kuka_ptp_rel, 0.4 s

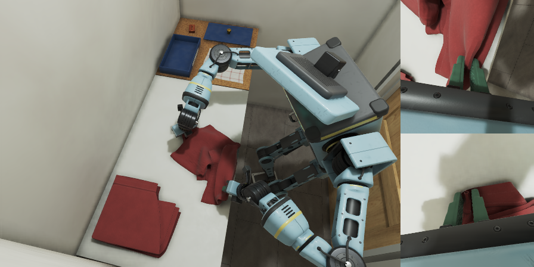R joints 125 16 -110 75 -95 84 -51, 609 -147 17, 11 -29 -95, -93 -36 0, 17. L joints 118 63 -100 128 71 -50 -48, 471 186 46, 34 -42 -84, -79 35 -50, 12. Torso joints 358. Base. Camera 652 502 1059, -10 -51 -85, -98 19 0

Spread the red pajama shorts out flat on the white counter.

R: PTP_REL {A1 0.11, A2 0.55, A3 0.02, A4 1.07, A5 -0.06, A6 -0.03, A7 0.49}
R: GRIP(9.7)
L: GRIP(6.4)
